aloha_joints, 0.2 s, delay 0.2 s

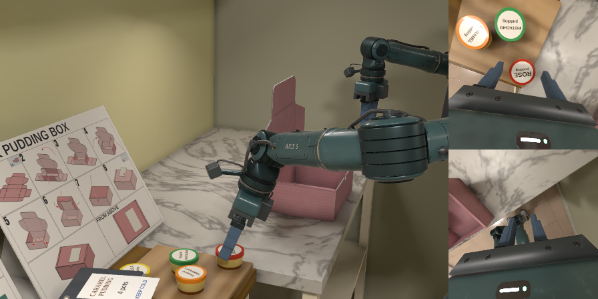R joints 64 80 -53 122 92 -102 61, 355 -354 159, 1 0 -100, -34 -94 -1, 30. L joints 94 59 -109 103 70 -64 61, 522 311 56, 35 6 -94, 18 -98 0, 79. Torso joints 368. Base. Camera 176 1263 549, 34 -90 -29, -93 -36 1
[1.647, 1.026, -1.898, 1.796, 1.225, -1.110, 1.066, 0.72, 1.117, 1.394, -0.918, 2.128, 1.612, -1.777, 1.064, 0.27, 0.368, 0.000, 0.000, 0.000]

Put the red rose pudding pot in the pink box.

[1.598, 1.015, -1.907, 1.778, 1.185, -1.067, 1.086, 0.72, 1.116, 1.394, -0.918, 2.128, 1.612, -1.776, 1.064, 0.27, 0.368, 0.000, 0.000, 0.000]
